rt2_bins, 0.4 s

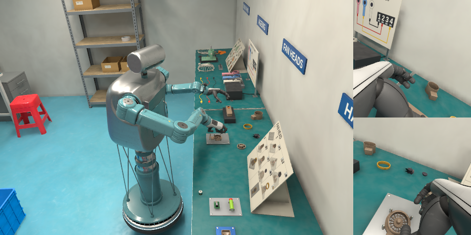R 475 141 65, -4 36 -93, 100 9 -1, 32, tips 16 15 108, 16 79 109, 6 44 69. L 461 464 150, 78 -38 -50, -44 -90 0, 74, tips 15 -2 125, 24 -91 125, 6 -91 125. Base. Camera 760 -1321 1045, -31 81 -50, 95 32 -7

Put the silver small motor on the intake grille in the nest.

0 129 123 134 128 128 128 171 128 128 128 128 128 128 128 128 129 128 128 128 128 128 128 56 128 128 128 128 128 128 128 128 128 128 128 128
